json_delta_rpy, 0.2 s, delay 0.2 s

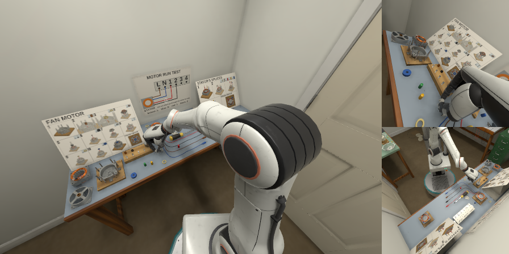R 499 351 61, 1 6 -100, 41 91 6, 0, tips 22 49 176, 24 78 178, 9 61 92, -14 58 82, -31 58 74. Base. Head -1 42. Camera 25 156 664, 74 -2 -67, -2 -100 0

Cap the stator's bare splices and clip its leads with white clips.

{"arm": {"position": {"x": 18.6, "y": -31.3, "z": 9.9}, "rotation": {"roll": -0.1, "pitch": 0.2, "yaw": -7.9}}}
